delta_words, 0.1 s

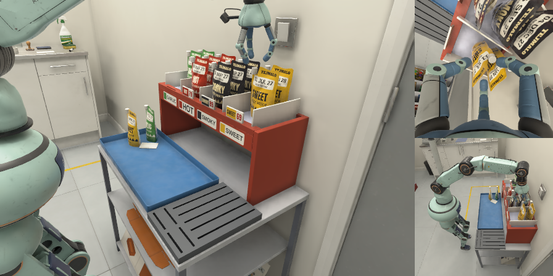R 148 125 835, 12 99 9, 79 -15 60, 52, tips 0 -34 146, 29 17 146, -29 17 146. Base. Camera 571, 1 44 90, 100 -2 0

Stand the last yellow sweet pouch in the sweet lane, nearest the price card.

R left 49 up 6 away 20 tipaway 0 close 1t500500500i500500500m500500500 B500500500
